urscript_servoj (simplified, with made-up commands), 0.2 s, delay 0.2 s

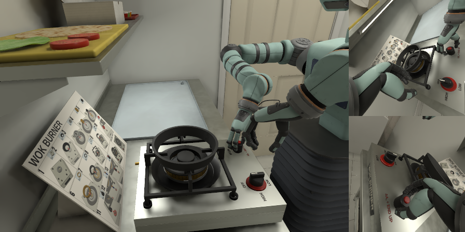R joints 96 28 -80 102 78 -78 90, 458 101 109, 0 -1 -100, 82 57 -1, 36, tips 13 15 104, 20 63 105, 5 64 106. L joints 95 96 -75 108 127 -66 16, 497 310 256, 0 0 -100, -82 57 0, 22, tips 13 -22 104, 20 -56 105, 5 -56 105. Torso joints 239. Base. Camera 721 668 537, -8 -88 -47, -99 12 -4
right: servoj([1.6776, 0.4857, -1.4033, 1.7860, 1.3544, -1.3564, 1.5793])
right: rq_move(140)
right: set_thumb([0.013, 0.015, 0.104])
right: set_index([0.020, 0.063, 0.105])
right: set_middle([0.005, 0.064, 0.106])
left: servoj([1.6532, 1.6796, -1.3045, 1.8807, 2.2153, -1.1482, 0.2779])
left: rq_move(187)
left: set_thumb([0.013, -0.022, 0.104])
left: set_index([0.020, -0.056, 0.105])
left: set_middle([0.005, -0.056, 0.105])
set_torso([0.239])
set_base([0.000, 0.000, 0.0000])

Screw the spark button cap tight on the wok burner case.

right: servoj([1.5396, 0.5100, -1.2418, 1.5610, 1.8849, -1.0999, 0.0983])
right: rq_move(139)
right: set_thumb([0.013, 0.014, 0.104])
right: set_middle([0.005, 0.064, 0.105])
left: servoj([1.6522, 1.6800, -1.3047, 1.8793, 2.2161, -1.1482, 0.2760])
left: rq_move(188)
left: set_thumb([0.013, -0.023, 0.104])
left: set_middle([0.005, -0.057, 0.105])
set_base([0.000, 0.000, 0.0002])
